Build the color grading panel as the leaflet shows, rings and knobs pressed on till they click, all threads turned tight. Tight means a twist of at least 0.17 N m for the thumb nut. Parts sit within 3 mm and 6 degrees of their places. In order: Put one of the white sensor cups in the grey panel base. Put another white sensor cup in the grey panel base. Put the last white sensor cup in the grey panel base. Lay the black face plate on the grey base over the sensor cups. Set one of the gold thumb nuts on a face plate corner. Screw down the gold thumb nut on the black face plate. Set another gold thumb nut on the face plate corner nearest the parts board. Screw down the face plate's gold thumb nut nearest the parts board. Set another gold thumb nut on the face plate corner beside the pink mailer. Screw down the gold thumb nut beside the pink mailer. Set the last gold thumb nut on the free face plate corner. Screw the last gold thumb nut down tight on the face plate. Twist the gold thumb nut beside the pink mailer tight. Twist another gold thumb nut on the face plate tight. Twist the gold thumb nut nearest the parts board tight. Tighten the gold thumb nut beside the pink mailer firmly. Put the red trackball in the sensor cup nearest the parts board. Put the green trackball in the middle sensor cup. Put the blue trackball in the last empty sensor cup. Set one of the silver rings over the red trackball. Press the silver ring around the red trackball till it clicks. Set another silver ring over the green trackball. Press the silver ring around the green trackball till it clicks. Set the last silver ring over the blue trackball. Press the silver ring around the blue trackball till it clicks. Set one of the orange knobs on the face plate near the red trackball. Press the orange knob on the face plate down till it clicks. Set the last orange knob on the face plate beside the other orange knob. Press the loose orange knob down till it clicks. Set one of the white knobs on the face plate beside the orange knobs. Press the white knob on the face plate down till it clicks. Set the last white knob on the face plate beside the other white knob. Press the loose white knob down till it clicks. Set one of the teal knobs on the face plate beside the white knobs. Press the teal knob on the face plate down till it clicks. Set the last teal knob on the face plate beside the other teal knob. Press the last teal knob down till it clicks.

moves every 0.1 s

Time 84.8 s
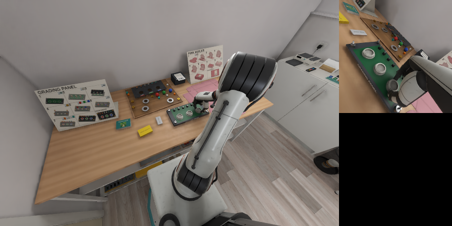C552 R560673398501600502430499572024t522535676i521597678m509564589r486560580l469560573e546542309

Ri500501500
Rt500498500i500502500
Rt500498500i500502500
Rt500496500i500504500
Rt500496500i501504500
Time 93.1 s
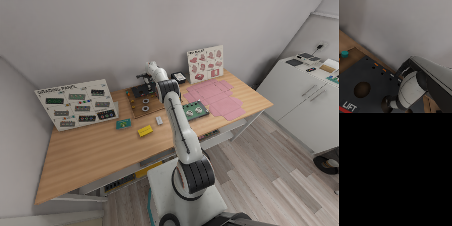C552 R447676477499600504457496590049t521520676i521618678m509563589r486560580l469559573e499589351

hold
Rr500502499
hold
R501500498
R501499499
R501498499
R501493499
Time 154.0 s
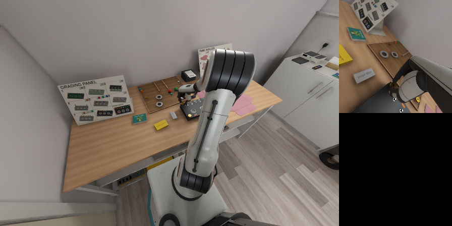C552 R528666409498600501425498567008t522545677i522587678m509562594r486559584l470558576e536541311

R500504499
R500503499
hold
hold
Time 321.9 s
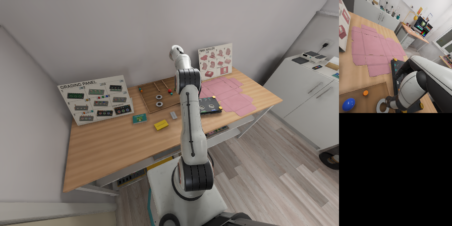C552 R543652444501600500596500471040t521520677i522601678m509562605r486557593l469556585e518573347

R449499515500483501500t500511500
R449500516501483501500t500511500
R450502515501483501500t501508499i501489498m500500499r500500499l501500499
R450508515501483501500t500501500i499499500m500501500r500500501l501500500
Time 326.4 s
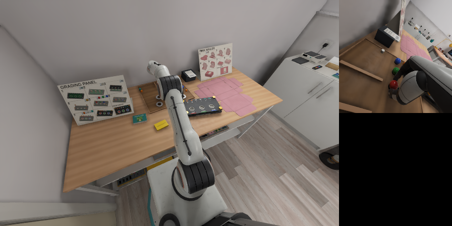C552 R501675458500600500596500529014t521542677i522593678m509561597r486557587l470557578e501582349

R500498499m500500496r499501496l500501497
R500492499
R501484498m500501497r500501497l500501497
R506472492500499500500
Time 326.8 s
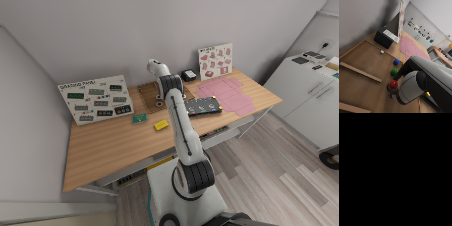C552 R502671458500600500596500529015t521541677i521593678m509562593r486558583l469558575e501580348

R512464484500498500500m500501498r500502498
R521466472500497500500
R528474463500496500500
R531484457500496500500
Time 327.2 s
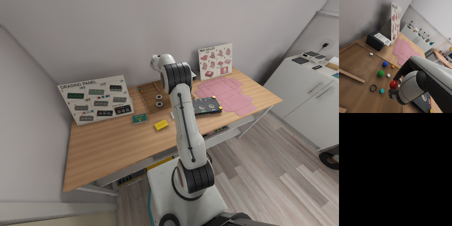C552 R511658445499600501594500535015t522541677i521593678m509563591r486559581l469558574e507561336

R532491455499496500500
R533497454499496500500
R534499453499496499500
R533499454499496499500
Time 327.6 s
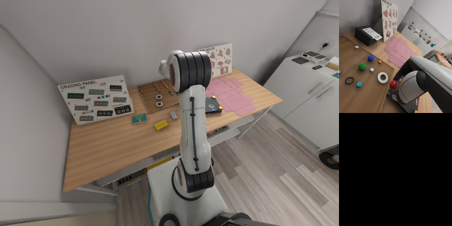C552 R525657426499600501591500541015t522541677i521593678m509563591r486559581l469558574e515545319

R532500455499496500500
R534502454499496500500
R533504455499496499500
R529509459499496499500
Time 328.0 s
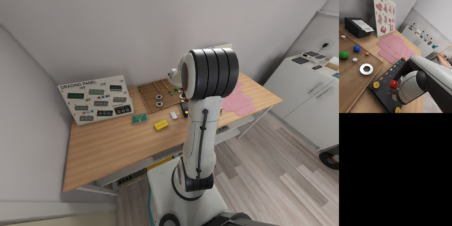C552 R539659406499600501588500547015t521541677i521593678m509563591r486559581l469558574e521537303

R525513464499496499500
R516514477499497499500
R508512489
R502508497
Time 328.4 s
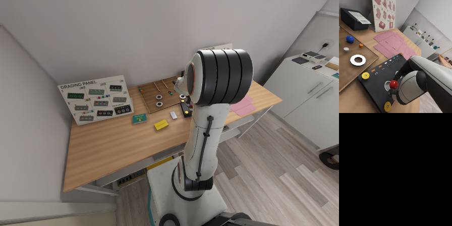C552 R545664398500600500586500550015t522541677i521593678m509563591r486559581l469558574e523535297

hold
R500500500500499500500
hold
R500499499500500500500
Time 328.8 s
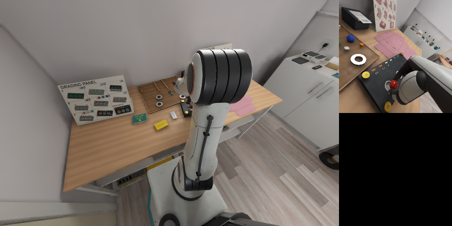C552 R545665398500600500586500551015t522541677i521593678m509563591r486559581l469558574e523535297

hold
R500499500
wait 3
R501502503
R501506506
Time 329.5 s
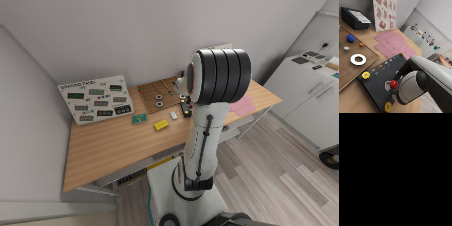C552 R545665399500600500586500551015t522541677i521593678m509563591r486559581l469558574e523535298

R501509504
R500509501t500504499i501496499
R500505499t500501500i500499500
Rt500499500i500501500
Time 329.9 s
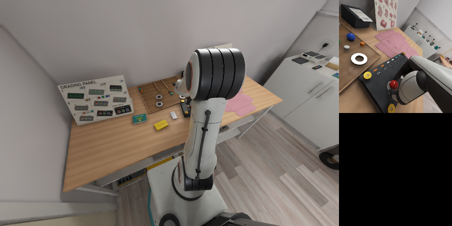C552 R546669400500600500586500551016t521541677i521593678m509563591r486559581l469558574e523536301

Rt500499500i500501500
Rt500498500i500502500
Rt500498500i500502500
Rt500496500i500503500m500500501r500500501l500500501
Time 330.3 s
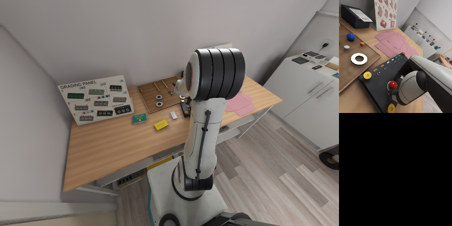C552 R546669400500600500586500551019t521539677i521595678m509563591r486559581l469558574e523536301

Rm500500503r500497504l500499502
Rm500500509r500496505l501496505
Rm500501507r500499508l501498507
Rm499501505
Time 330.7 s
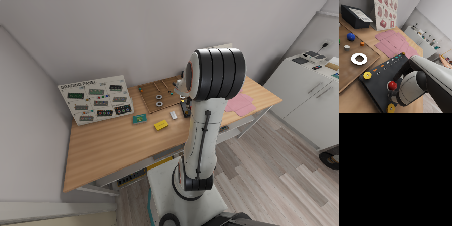C552 R546669400500600500586500551023t521536677i522598678m509563599r486556588l470555579e523536301

Rm499500503r500501505l500501504
Rm500500503
Rm500500503r500500502l500500502
Rm500500503
R500499500
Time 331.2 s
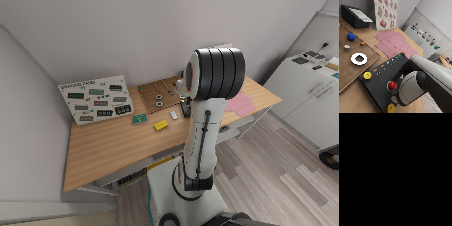C552 R546669400500600500586500551023t521536677i522598678m509563603r486557593l469556584e523536301

R499494501m500499502
R498487503t500498500i500501500
R494479512
R489476523t500499500
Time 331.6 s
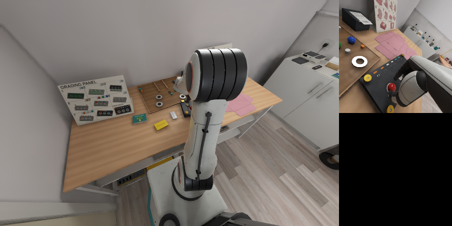C552 R544664402500600500586500551025t521534677i522599678m509562605r486557593l469556584e523536300

R484480535
R482486543500499500500
R480492547
R479496548
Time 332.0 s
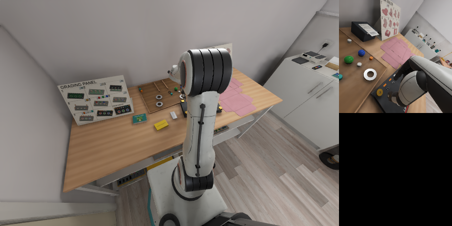C552 R537657420500600500586500551025t521534677i522599678m509562605r486557593l469556584e520540310

R479499547
R479499547501499500500
R480500546
R480501546
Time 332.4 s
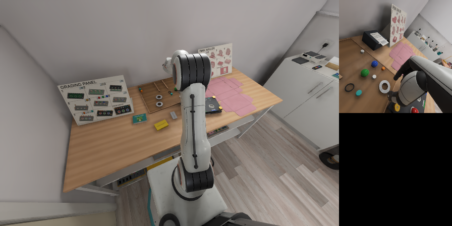C552 R528657441500600499586500552025t521534677i522599678m509562605r486557593l469556584e516550327

R480504546501499501500
R481508544
R484515539502499500500
R487520529502499500500
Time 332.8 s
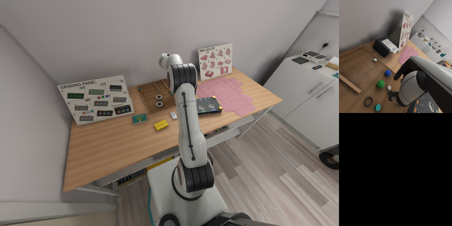C552 R519661459500600499585501553025t521534677i522599678m509562605r486557593l469556584e512566341

R493518517
R498513506
R500506501
hold
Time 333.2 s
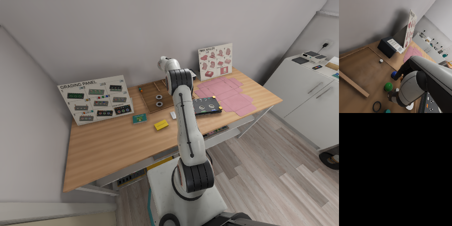C552 R517667464500600500585500553025t521534677i522599678m509562605r486557593l469556584e510572346

hold
hold
R501499499
hold
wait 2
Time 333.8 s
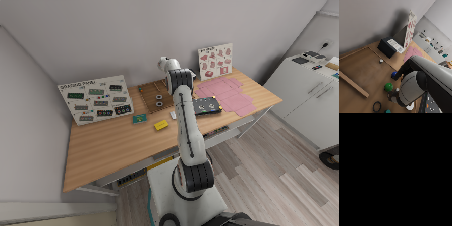C552 R517668465500600500585500553025t521534677i522599678m509562605r486557593l469556584e511572345

R499503500500499500500
R498507502
R498512502
R499513501
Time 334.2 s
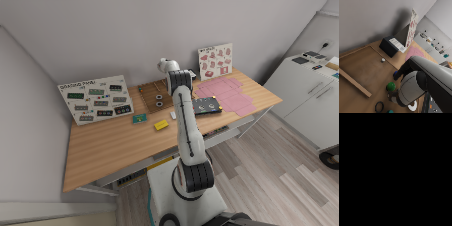C552 R517672465500600500584500554025t521534677i522599678m509562605r486557593l469556584e510574347

R500512499
R500509499
R500505499
hold
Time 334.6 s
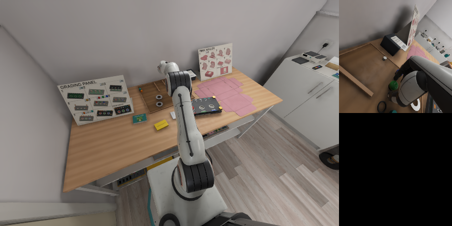C552 R516675465500600500584500554025t521534677i522599678m509562605r486557593l469556584e510576348

hold
Rt500504500i499496500
Rt501509500i500491500
Rt500512500i500487500
Rt500502499i500496499
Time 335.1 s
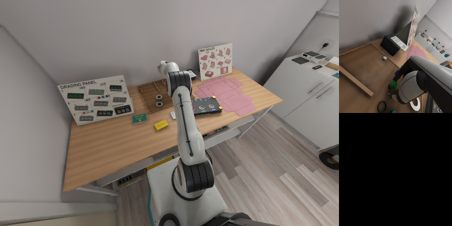C552 R516675466500600500584500554015t521541677i521592679m509562605r486557593l469556584e510576348

R501499499t500504498i500496498m500500497r500500497l501500498
Rt501505498i501495498m500499495r500500496l501501496
Rt501508499i501494499m500500495r500500496
Rm500500495r500500496l501501496
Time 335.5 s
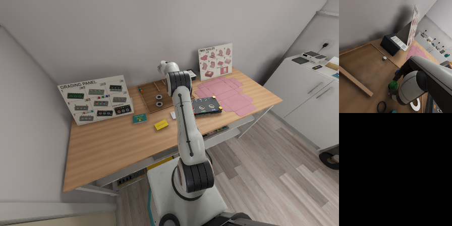C552 R517675465500600500584500554015t521541677i522592678m509562600r486557589l470557580e510576348

Rm500500496r500500496l500501497
Rm500500496r499501496l500501497
Rt500506498m500500496r499501496l500501497
R500498499
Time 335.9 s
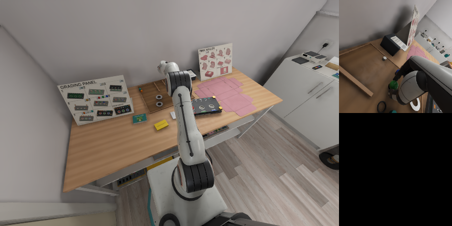C552 R517675465500600500584500554015t521541676i522592678m509562595r486558584l469558576e510576348

R500493499m500501497r500502498l500501498
R500486498500499500500
R504475494
R510467487500498500500t501506499m500501499r500501499
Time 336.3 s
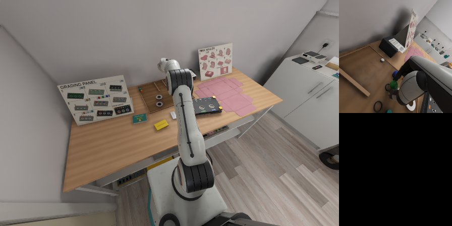C552 R518668464500600500584500555015t521541676i522592678m509563592r486559582l469559575e511572345

R519465477500496500500
R526472468500495500500
R531481462499494500500
R532489460499494500500
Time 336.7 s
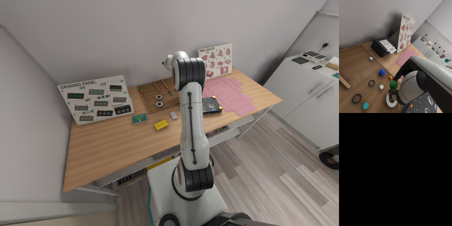C552 R529657450500600500579500562016t522541676i522592678m509564592r486560582l469559574e517555333

R533495459499495500500
R533498459500495500500
R533499459500495500500
R533499459499495500500
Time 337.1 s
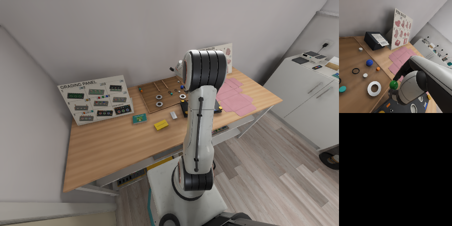C552 R542657435500600501574499567016t522541676i522592678m509564592r486560582l469559574e523544317

R534499459499495500500
R533500459499495500500
R533501458499495500500
R533503459499495500500
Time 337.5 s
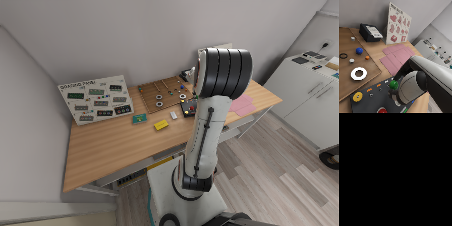C552 R558657415500600500567500574016t522541676i522592678m509564592r486560582l469559574e528537303

R530508463499495500500
R525512470499495500500
R516513480500496499500
R507510491500497499500
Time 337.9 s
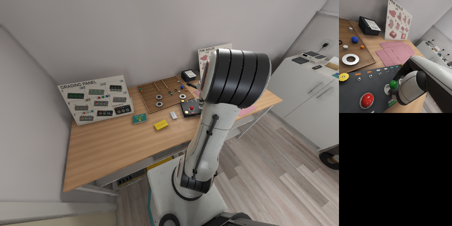C552 R567663404500600500562500579016t522541676i522592678m509564592r486560582l469559574e530535296

R501506497
R500502499
hold
hold
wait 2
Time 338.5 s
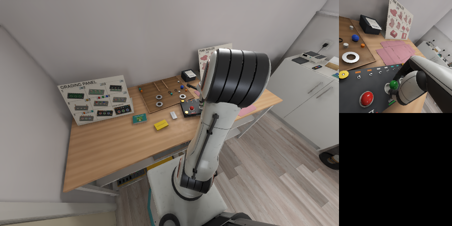C552 R567664404500600500561500579016t522541676i522592678m509564592r486560582l469559574e531535297

hold
R499500500
hold
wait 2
R499504498
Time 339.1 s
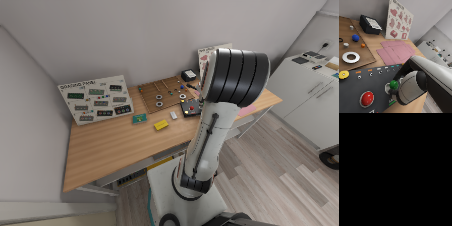C552 R567664404500600500561500579016t522541676i522592678m509564592r486560582l469559574e531535297

R497508498
R497511498
R499509499t500505499i500495498
R500506499t500502500i500498500
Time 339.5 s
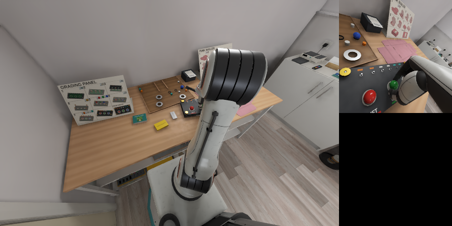C552 R566668404500600500561500579016t522541676i522592678m509564592r486560582l469559574e531536299

Rt500499500i500501500
Rt500499500i500502500
Rt500499500i500503500
Rt500498500i500503500
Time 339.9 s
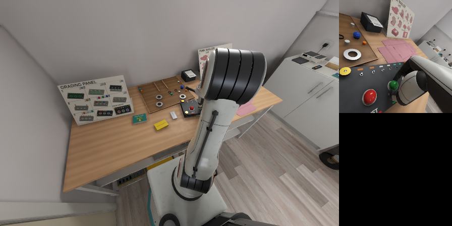C552 R566669404500600500561500579018t521539677i522593678m509564591r486560582l469559574e531536300

Rt500496500i500506500m500499502r500499502l500499502
Rt500497500m500499507r500500504l501497504
Rm499500509r500499505l500499503
Ri499502500m499500508r500500505l500499502
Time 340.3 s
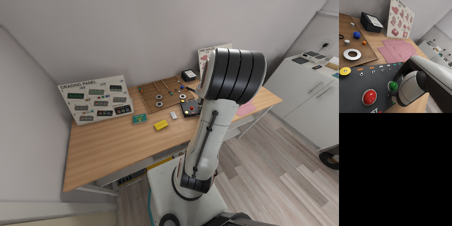C552 R566669404500600500561500579024t521536677i522599678m509563598r486559586l469557578e531536300

Rm500498505r499501504l500500502
Ri499500500m500499504r500500503l500500503
Ri500499500m500500503r500500503l501500502
Ri500498500r500499502l501500502
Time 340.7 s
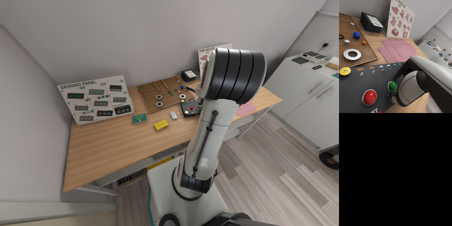C552 R566669404500600500561500579024t521535677i521600678m509561604r486559591l469557581e531536300

Rr500499502l501500502
Ri500497500l500500502
Rr500499502l500499502
R499495500
